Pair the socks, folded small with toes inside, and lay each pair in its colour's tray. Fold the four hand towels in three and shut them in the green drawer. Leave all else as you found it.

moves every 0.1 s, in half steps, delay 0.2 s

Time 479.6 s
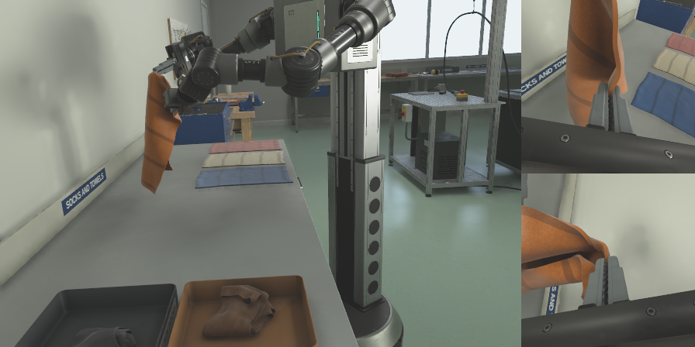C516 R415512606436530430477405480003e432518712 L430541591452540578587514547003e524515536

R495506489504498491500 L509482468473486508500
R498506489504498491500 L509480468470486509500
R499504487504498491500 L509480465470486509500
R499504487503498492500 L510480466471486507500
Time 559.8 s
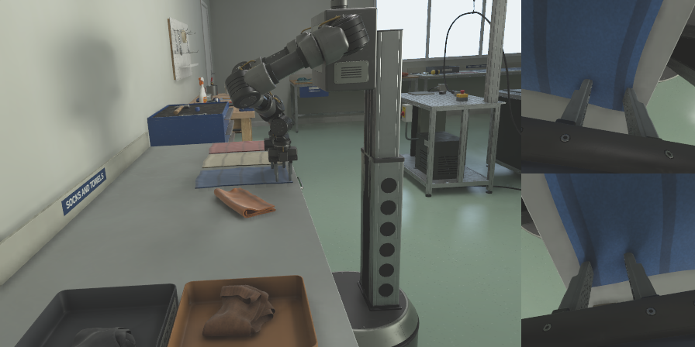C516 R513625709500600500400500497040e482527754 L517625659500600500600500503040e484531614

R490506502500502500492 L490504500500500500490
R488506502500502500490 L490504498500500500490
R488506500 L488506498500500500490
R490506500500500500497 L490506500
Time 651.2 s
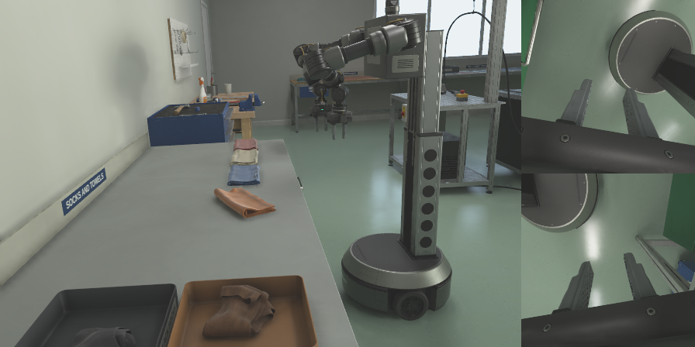C516 R578608823502600493403500477040e562510880 L591609766498600507597500523041e560518715

L448560485493508532500
L446560482493506534500
L446560484493506534496
L444560486493508536500e517540521
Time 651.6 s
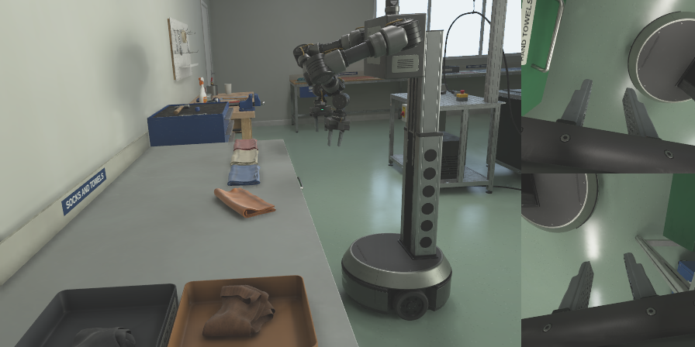C516 R577609823502600493403500477040e562510879 L584616764484599504597515519040e562522717

L440562488493508536500e522548513
L438562490493506536500e528562495
L438564492493506534500e533568481
L438564492493508534497e533560483
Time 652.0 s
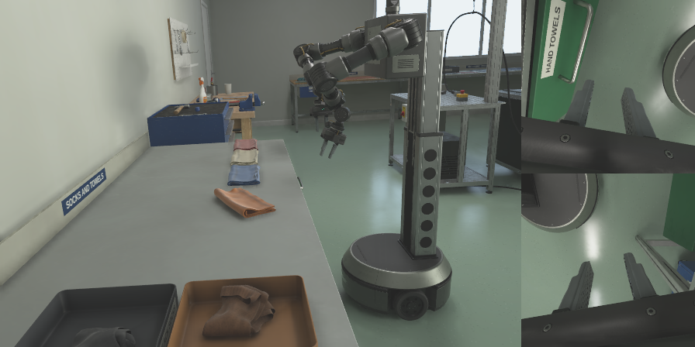C516 R578608823502600493403500477040e562510879 L573629761462592501592538513036e565531720

L438566492493508532500e528548493
L436566494495506532500e524538507
L434568498495506530500e527538521
L436562498495506528500e529538527
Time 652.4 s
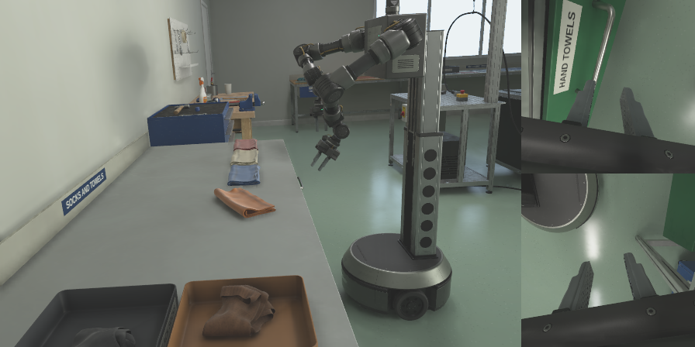C516 R578608822502600493403500477040e562510879 L559644760440580498580560506033e571543718

L458538501497504518500e521526521
L482514499
hold
hold
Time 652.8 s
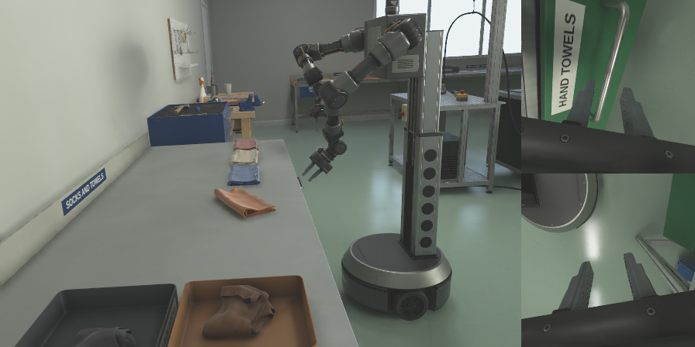C516 R578609823502600493403500477040e562510879 L548654760428569498569572502033e577551722

hold
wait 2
L500500498
hold
hold
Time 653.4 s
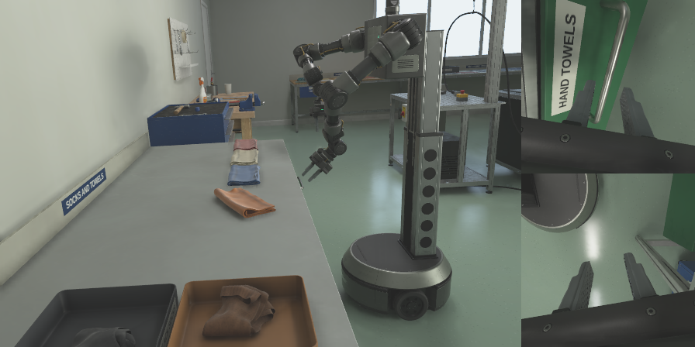C516 R578609823502600493403500477040e562510879 L548654760428569498569572502033e577551722

hold
L486512502e506506500
L474524501500502500497e512516500
L470530501e516520500
L470530501e518522501
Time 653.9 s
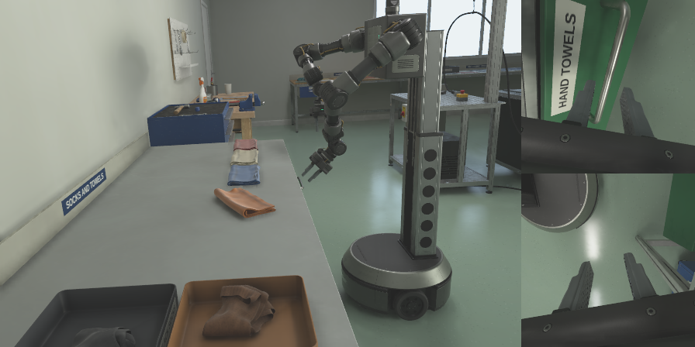C516 R578608823502600493403500477040e562510879 L547655759428569498569572502033e577551722

L470530501e522524501
L470526501e524524503
L482516499e516516502
L494506500
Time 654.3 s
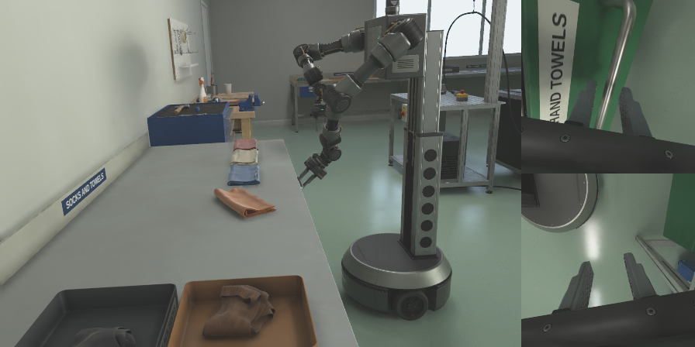C516 R578609823502600493403500477040e562510879 L541661760428569498569572502030e581556722

hold
hold
hold
L500500500500500500470
hold
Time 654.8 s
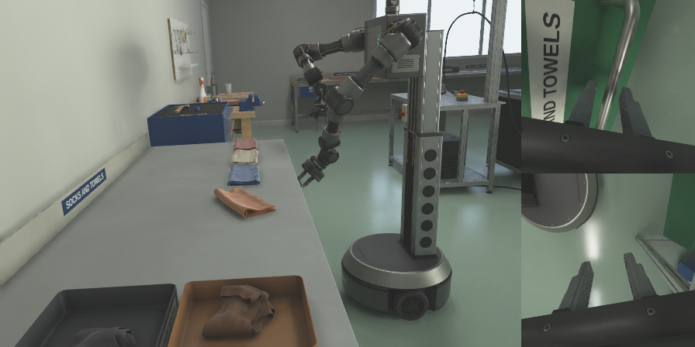C516 R578609823502600493403500477040e562510879 L538663760428569499569572502030e583558723

hold
hold
hold
hold
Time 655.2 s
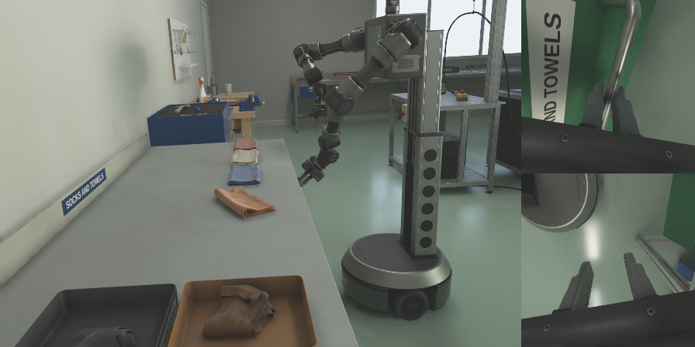C516 R578608823502600493403500477040e562510879 L538663760428569499569572502012e583558723

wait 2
L504500500
L508502500
L512502500
L516502500e504506488
L516502498500500498500e504508486
L516502498e504508488
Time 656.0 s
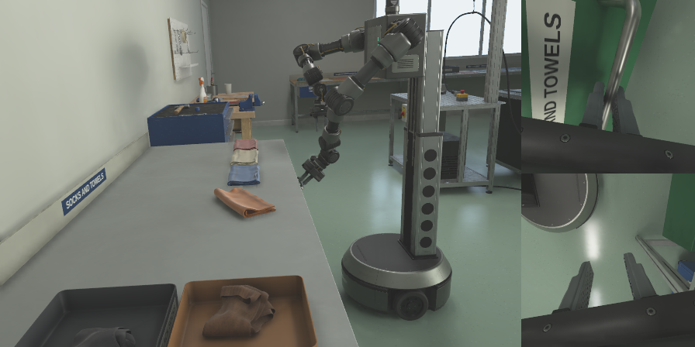C516 R577609823502600493403500477040e562510879 L539663760428569499569572501012e583558722

L514502498e504506490
L516502498e504508490
L514502498e504506490
hold
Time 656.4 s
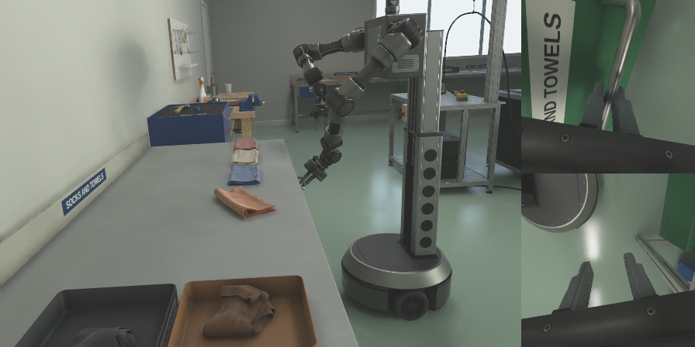C516 R578609823502600493403500477040e562510879 L541663760428569499569572501012e584559720

hold
hold
L502502498500496498500
L504502498506484492500
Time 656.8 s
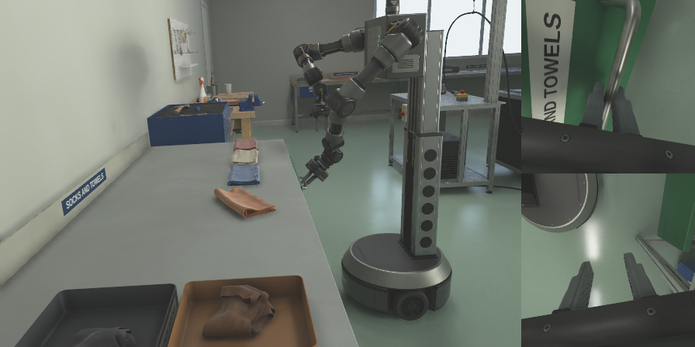C516 R578608823502600493403500477040e562510880 L543663760428570499570572501012e584559719

L506502498512474488500
L506502500518466487500
L504500500520464485500
L504498502520464485500
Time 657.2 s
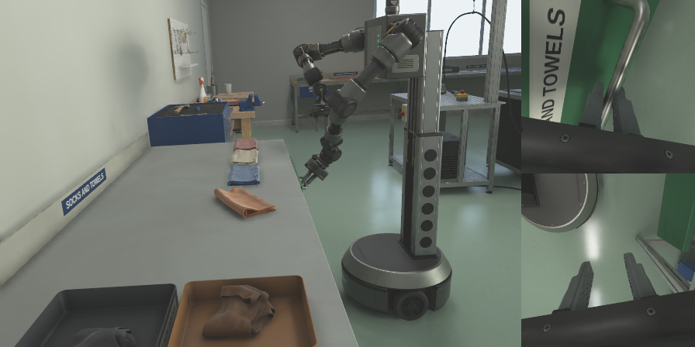C516 R578609823502600493403500477040e562510879 L544664760433574494573567511014e585560717

L504494504518464487500
L504492508518464487500
L504488512520464487500
L504484516520464487500
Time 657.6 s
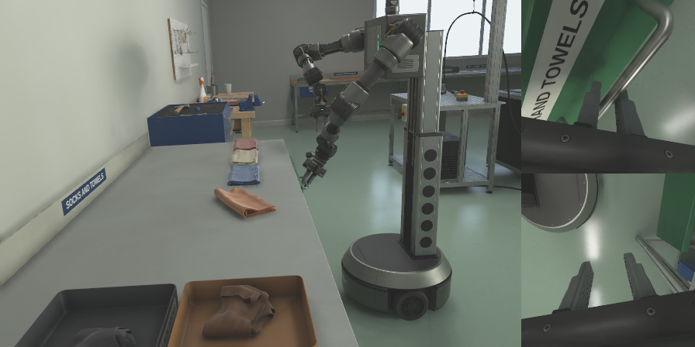C516 R577609822502600493403500477040e562510879 L545664759444582488575556535020e588563714

L503480520520464487500
L501476524520462487500
L501470530520460487500
L501466536518460489500
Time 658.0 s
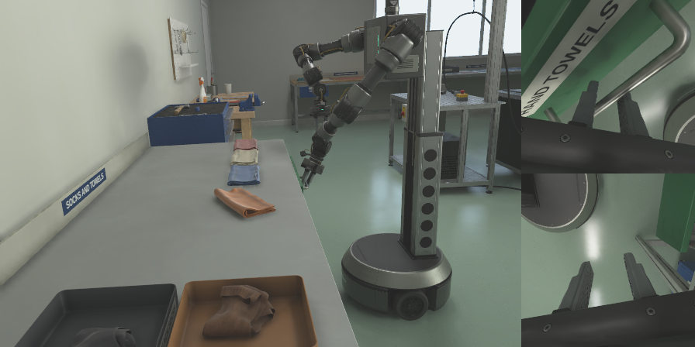C516 R577609822502600493403500477040e562510879 L546664760455588486572545552026e591566713

L501464540516462488500
L501460546520460489500
L503456550522458489500
L500452556522454489500
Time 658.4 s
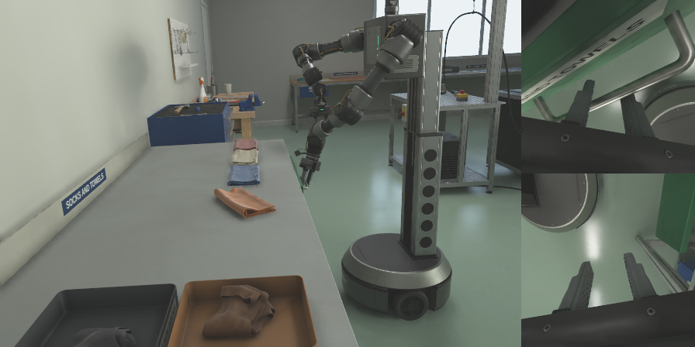C516 R577609822502600493403501477040e562510879 L547663761471594484563532571036e593567716

L498448562520452491500
L500448566518450491500
L506496504500500502500
R506498504 L508496502500498500500
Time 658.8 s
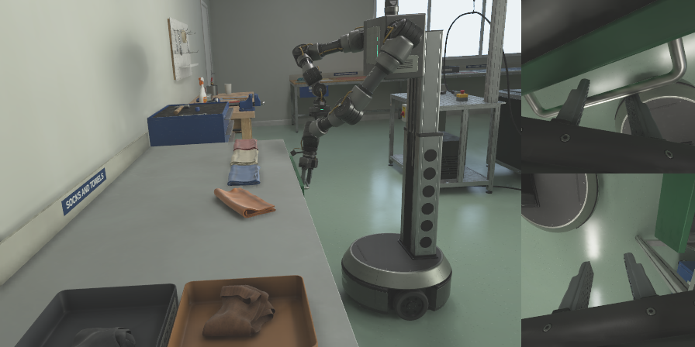C516 R577609822502600494403501477040e562510879 L548662763483598487556521580046e594568720

hold
L500496504
hold
R500500498 L498496502504488502505
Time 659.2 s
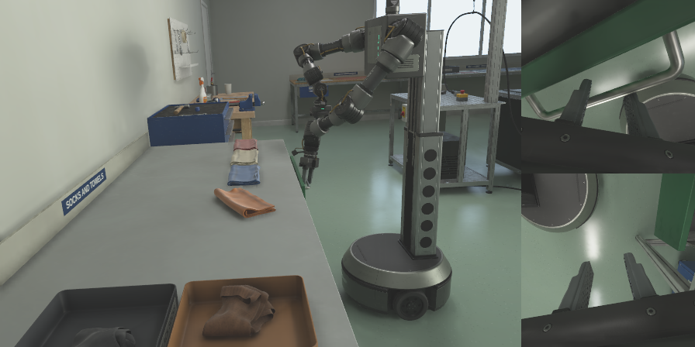C516 R578608823502600493403500477040e562510880 L549662763483597486560522577042e594567720

L496496502504488502503
L496496502502488500505
hold
hold
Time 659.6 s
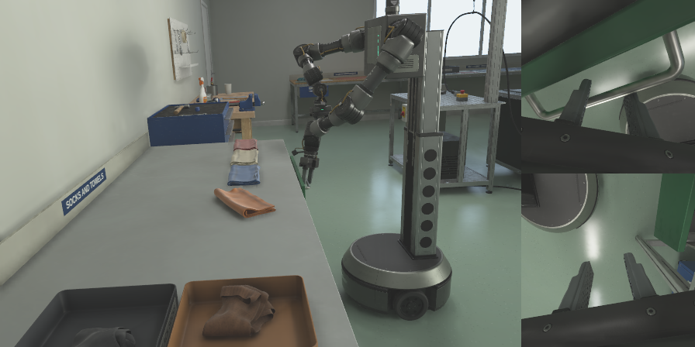C516 R578609823502600493403500477040e562510879 L549662763482597486558522578045e594568720

L500500500500502502500
R500498502 L498500502498512506495
L498500500496520510500
L498500496494524510496
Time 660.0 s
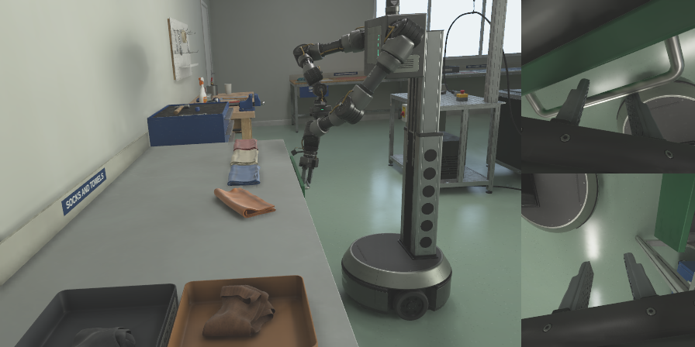C516 R577609822502600493403500477040e562510879 L549662763482597486558522579047e594568720

L498502494492524510500
L498502496492524508500
L498502498494524508500
L498502498494524510496
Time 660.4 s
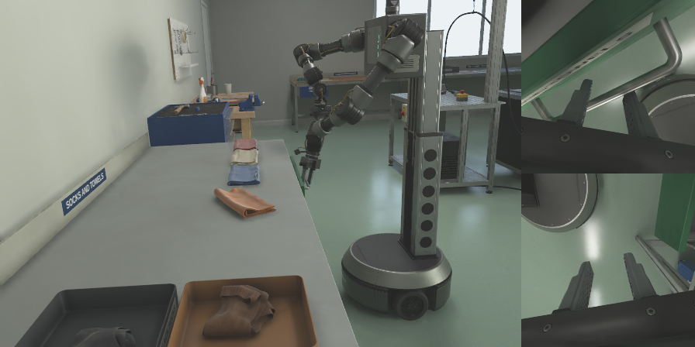C516 R577608823502600493403500477040e562510880 L548662763474595485567529569040e594568718

L498502496494524510500
L500502496494524510500
L500502498494524508500
L498502498494524508496
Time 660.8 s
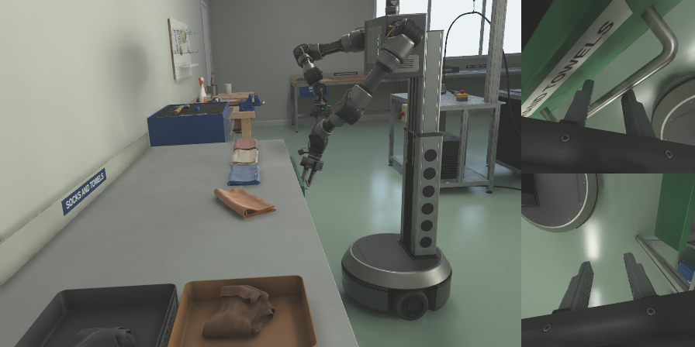C516 R577608823502600493403500477040e562510880 L548663762464592486576537553036e592567715

L496500498494524510500
L498502498494524510500
L500502498494524510500
L498500498494524508497
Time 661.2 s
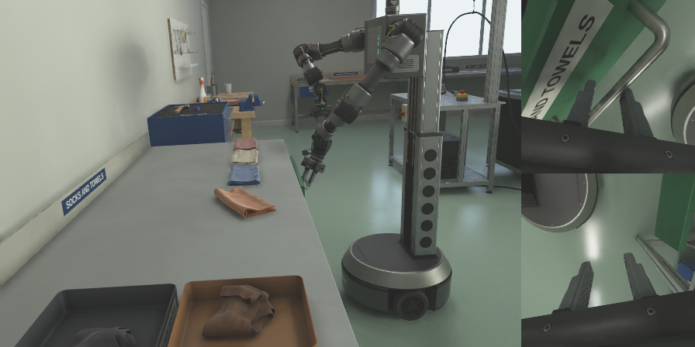C516 R577608823502600493403500477040e562510880 L548663762456589488581545538032e591566713

L498500498494524508500
L500502500494524510500
L500502500492524510500e484486502
L500502498492524508500
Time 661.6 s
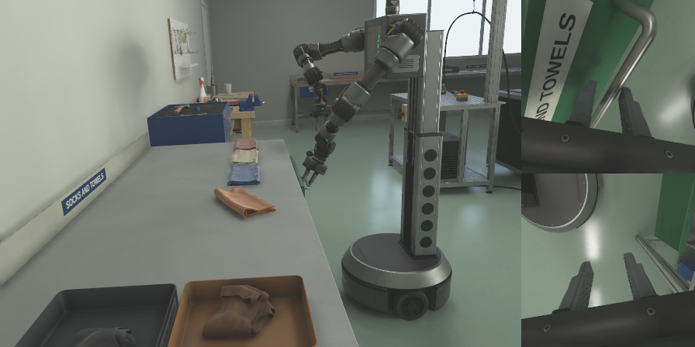C516 R577608823502600493403500477040e562510880 L547664761449586493583551522029e589564711

L498500498496518506500
hold
L500500500500502502500
hold
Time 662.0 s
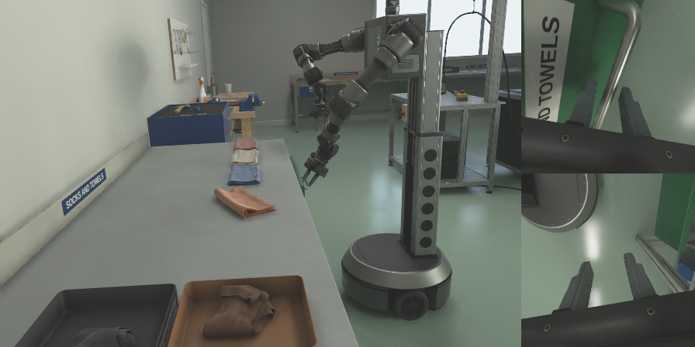C516 R577608823502600493403500477040e562510879 L547664761444583497583556508029e586561711

hold
L500500500498506498493
L502500500496512498500
L502500498
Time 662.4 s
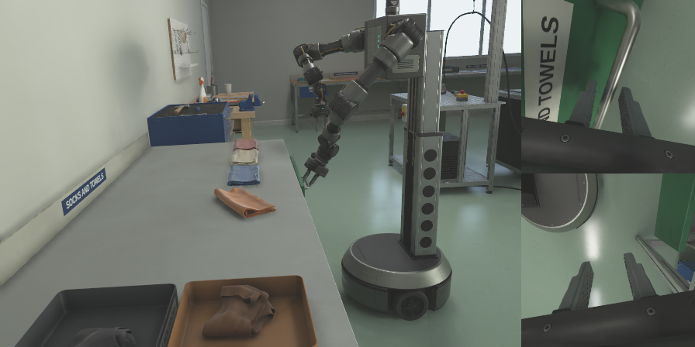C516 R577608823502600493403500477040e562510879 L547664761444583497582556507029e586561711

hold
hold
hold
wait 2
L500500500500500500478
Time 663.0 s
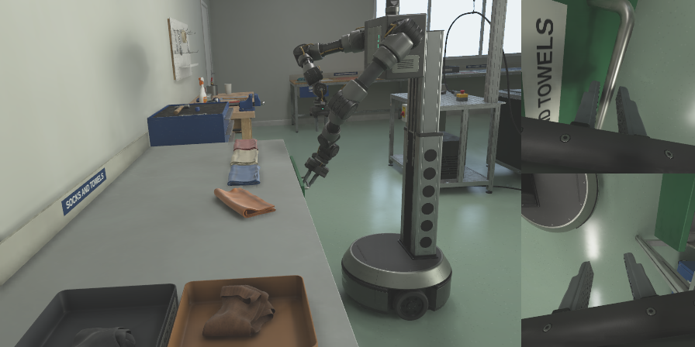C516 R577608823502600493403500477040e562510880 L547664761444583498583556502022e585561711

hold
hold
hold
hold
hold
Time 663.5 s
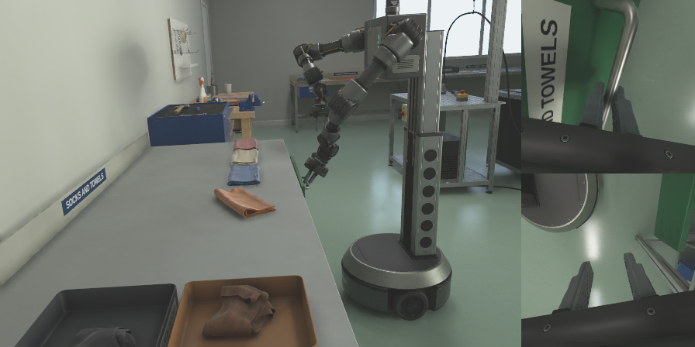C516 R577608823502600493403500477040e562510880 L547664761444583498583556502012e585560711

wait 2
L506502500
L510502500
L514502500
L516502500
L518502501
L516502500
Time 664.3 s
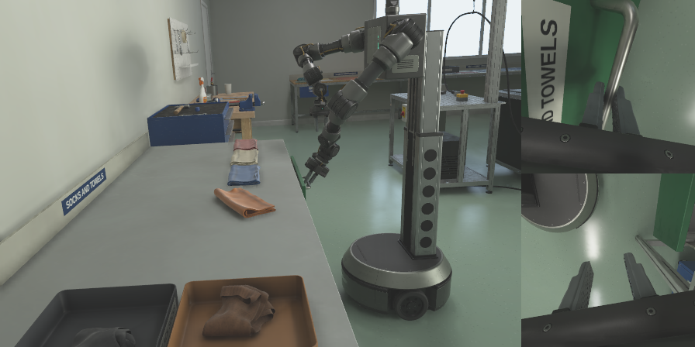C516 R577608823502600493403500477040e562510880 L548664761444583498583556502012e585561711

L516502500
L516502500
L516502500
L514502500
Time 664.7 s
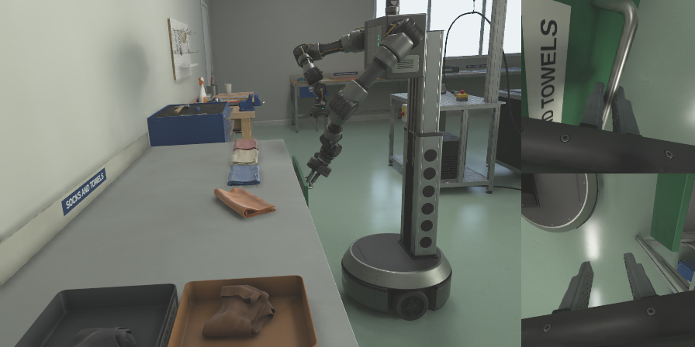C516 R577608823502600493403500477040e562510880 L550664761444583498583556502012e586561710

L514502500
L516502500
L516502500
L516502500
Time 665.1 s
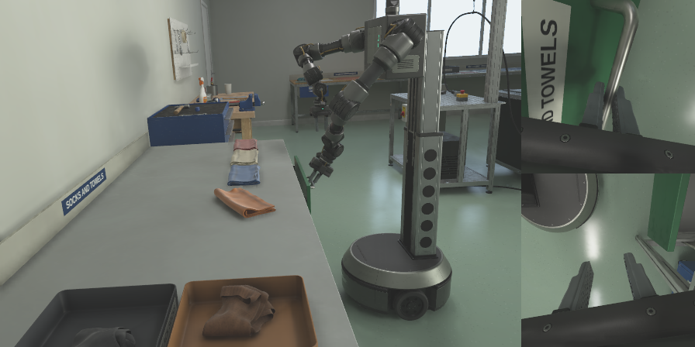C516 R577608823502600493403500477040e562510880 L553664761444583498583556502012e586561709

L516502500
L516502500
L516502500
L516502500
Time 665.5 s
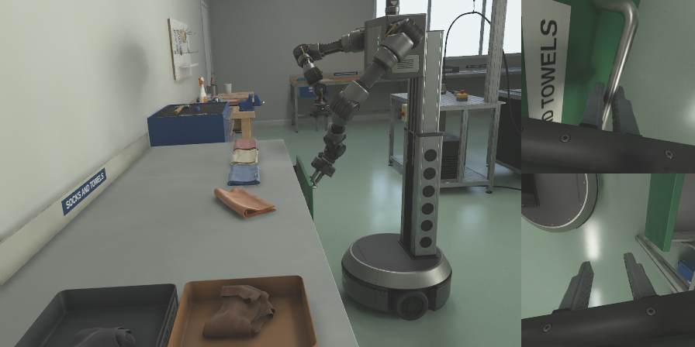C516 R577608823502600493403500477040e562510880 L556664761444583498583556502012e587562709

L516502500
L516502500
L514502500
hold
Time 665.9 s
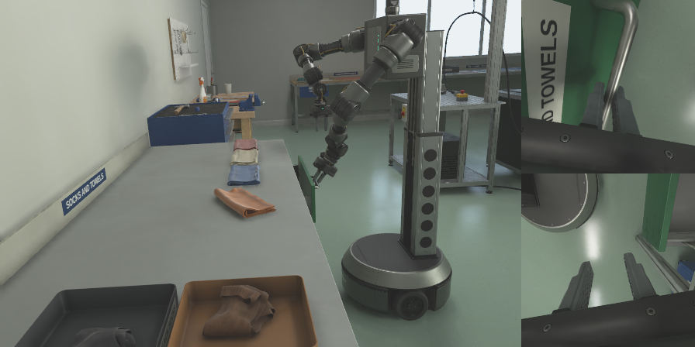C516 R577608823502600493403500477040e562510880 L558664761444583498583556502012e587562708

hold
hold
L520502501
L538502501e504504502
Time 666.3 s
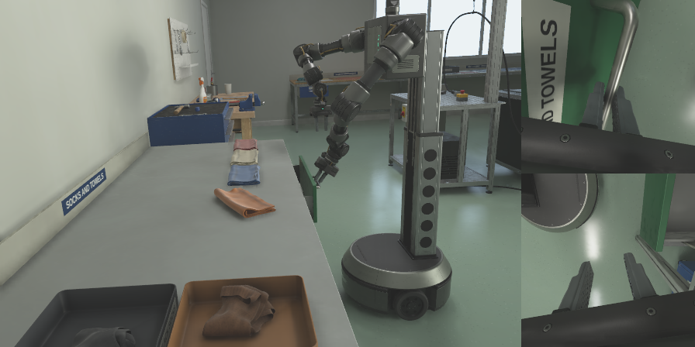C516 R577608823502600493403500477040e562510880 L559664761444583498583556502012e587563708

L550502501
L546502501
L546502501
L546502501
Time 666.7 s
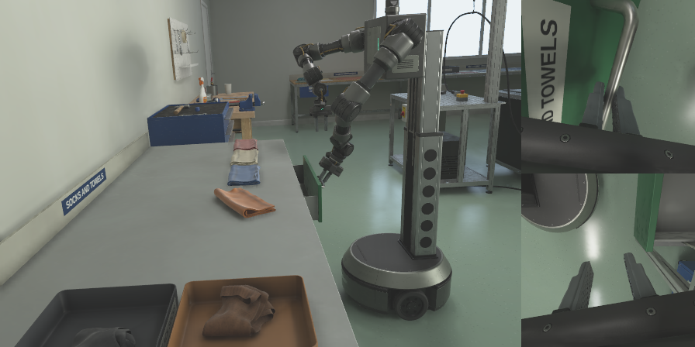C516 R577608823502600493403500477040e562510880 L565664761444583498583556502012e588563708

L546502501
L546502501
R502500500 L546502501
L548502501
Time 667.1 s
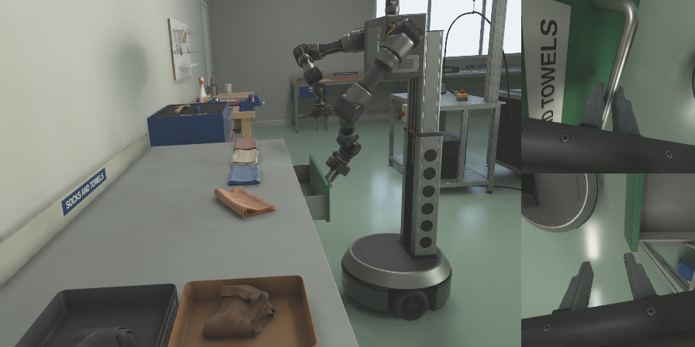C516 R577608823502600493403500477040e562510880 L574664761444583498583556502012e590565708

L546502503
L546500503
L546500503
L544500503
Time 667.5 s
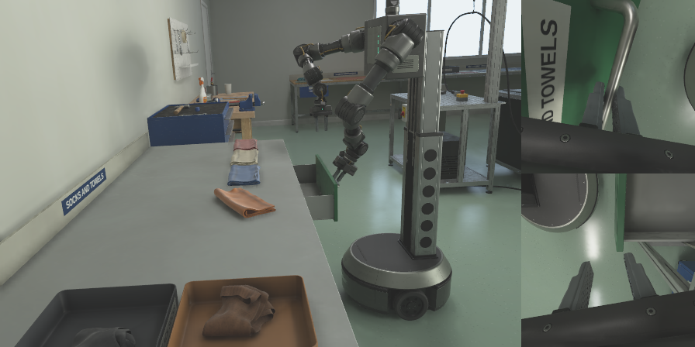C516 R578608823502600493403500477040e562510880 L582664761444583498583556502012e592567708

L530500503
L514500502
hold
hold
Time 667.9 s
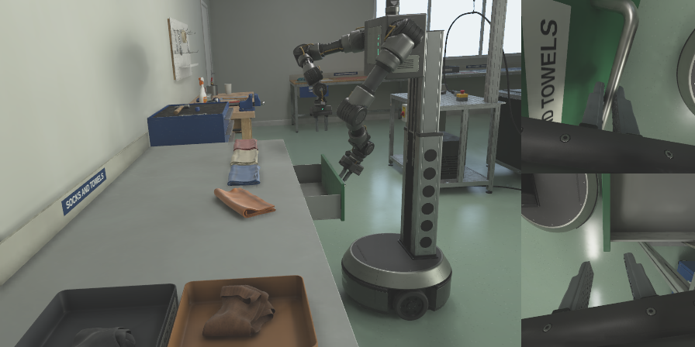C516 R578608823502600493403500477040e562510880 L590664761444583498583556502012e594568709

L506500502
L510500502
L514500502
L516500502
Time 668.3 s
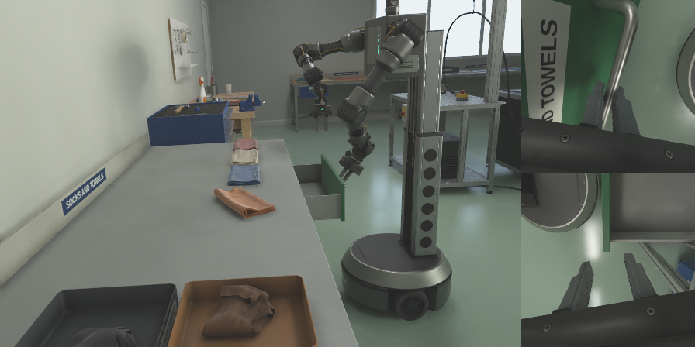C516 R577608823502600493403500477040e562510880 L590664761444583498583556502012e594568709

L518500503
L518500503
L518500503
L516500502
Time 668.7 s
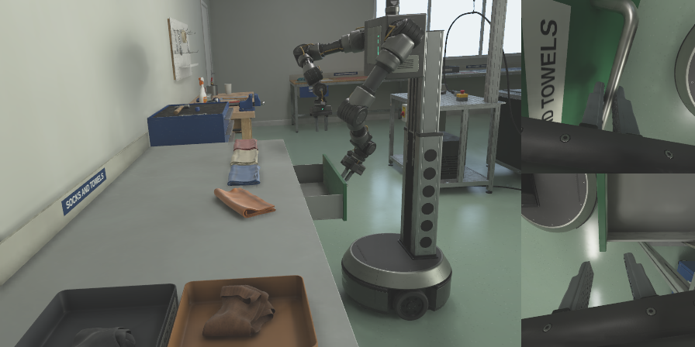C516 R578608823502600493403500477040e562510880 L592664762444583498583556502012e595569709

L516500502
L516500502
L516500502
L516500502
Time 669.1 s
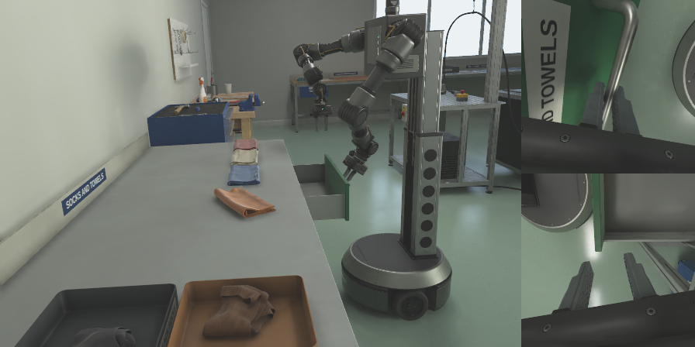C516 R578608823502600493403500477040e562510880 L595664762444583498583556502012e595569710

L516500502
L518500503
L516500502
L516500502
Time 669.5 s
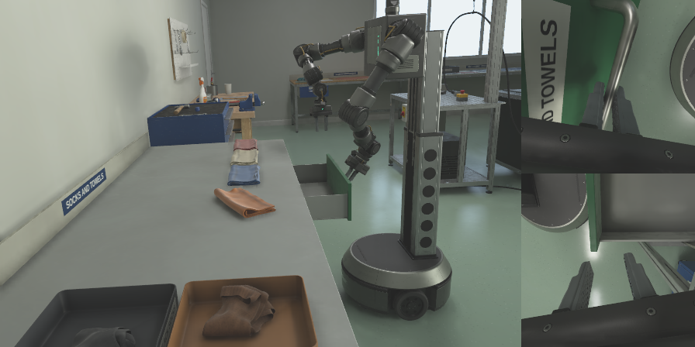C516 R578608823502600493403500477040e562510880 L597664762444583498583556502012e596570710

L516500502
L516500502
L516500502
L518500503
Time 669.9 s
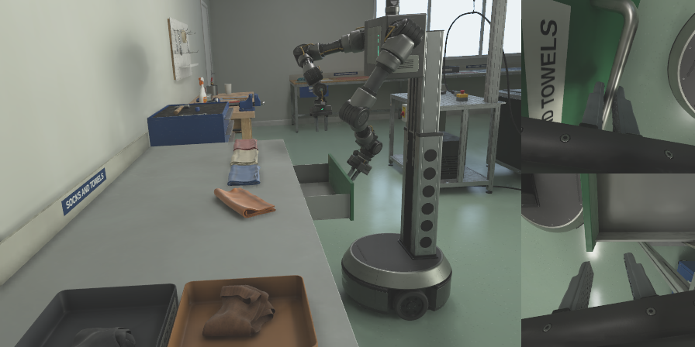C516 R578608823502600493403500477040e562510880 L600664762444583498583556502012e597571711

L518500503
L518500503
L516500502
L514500502
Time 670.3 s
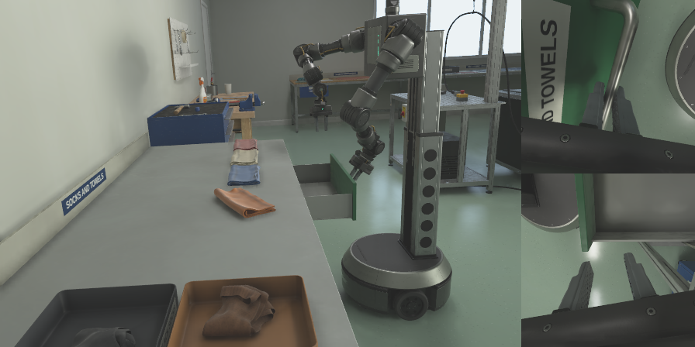C516 R578608823502600493403500477040e562510880 L602664762444583498583556502012e598571712

hold
hold
hold
L504500502500500498510
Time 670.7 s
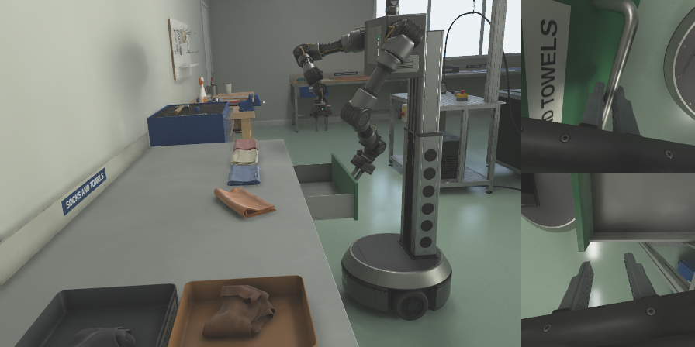C516 R578608823502600493403500477040e562510880 L604664762444583498583556502012e599572712

hold
L504500502502500498516
hold
L498500500500500500500
hold
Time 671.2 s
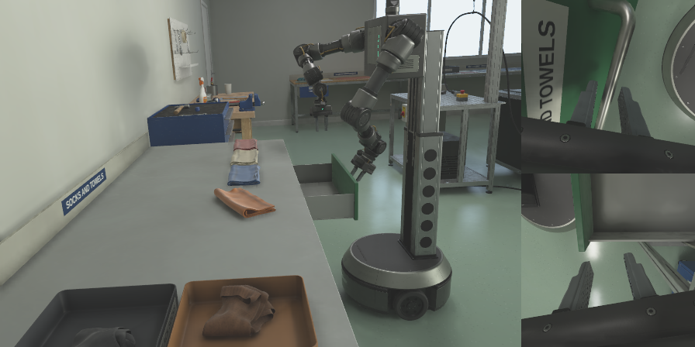C516 R578608823502600493403500477040e562510880 L605664762445583499583555502028e599572712

L506494498
L518480499
L526466501500500500503
L530454501
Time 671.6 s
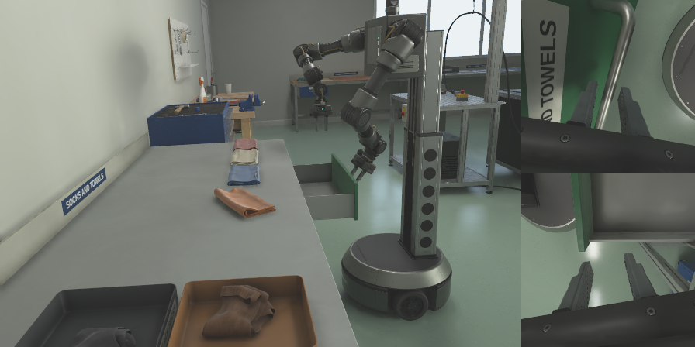C516 R578608823502600493403500477040e562510880 L605663762445583498583555502028e599572712

L524448501504502496500
L514448500512506488500
L504450496521508483504
L498450490525510479500
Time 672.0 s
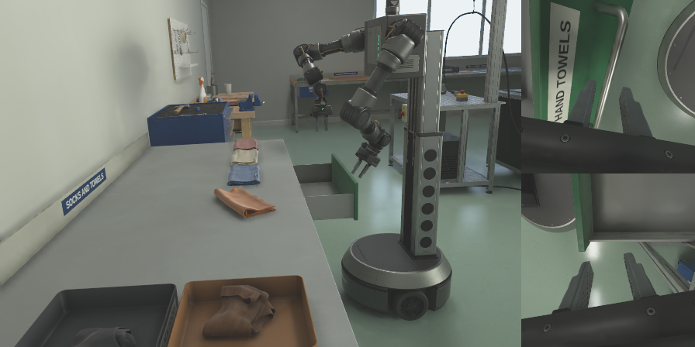C516 R578608823502600493403500477040e562510880 L611653762446584501584554502031e597571710

L496448486525510477503
L496446484523510477500
L497448482523510477500e454434439
L492448484523510477500e483448405
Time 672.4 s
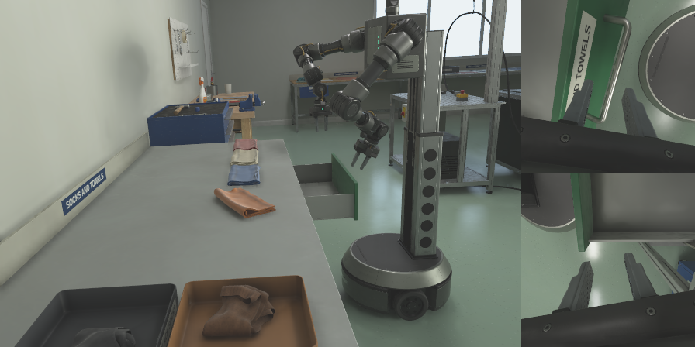C516 R578608823502600493403500477040e562510880 L611643760460590518592540504038e585560702

L488448486519508479500e491450406
L484450488508504484500e477448453
L478454487496500486503e468450487
L466456487490500488500e466452507
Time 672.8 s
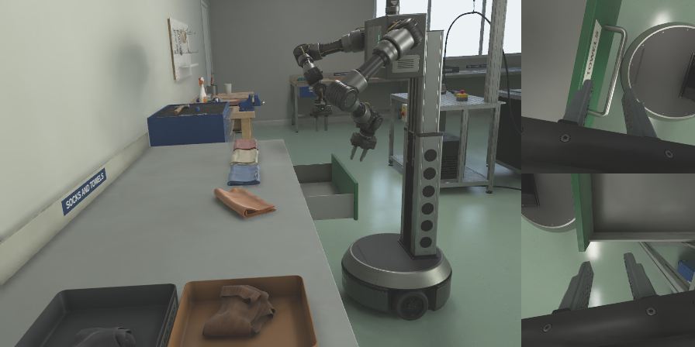C516 R578608822502600493403500477040e562510880 L609632757476591533597525503038e579548687

L454456485488498488500e466450511
L448458482488498488500e461440517
L443458480488498488500
L434458484488498488500
